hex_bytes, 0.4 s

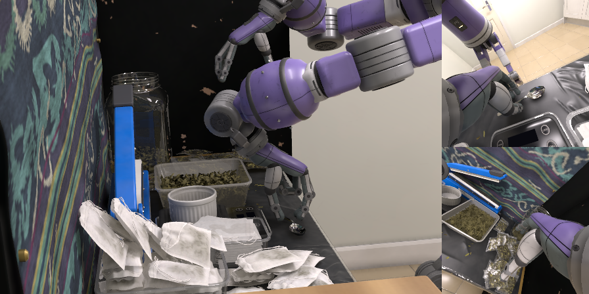R 48 269 1584, 0 100 0, -99 0 -11, 96, tips 15 -12 123, 21 106 124, 4 106 125, -13 107 122. L 105 477 1255, 2 99 -12, -98 0 -20, 21, tips 15 -29 124, 24 -65 125, 6 -64 125, -10 -40 66. Camera 501, -1 26 96, 100 5 0

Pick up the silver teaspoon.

7FF8008008008008000008008008008008008008008008008008008007FF802838800800800C8D800800800800800800800800800800800800
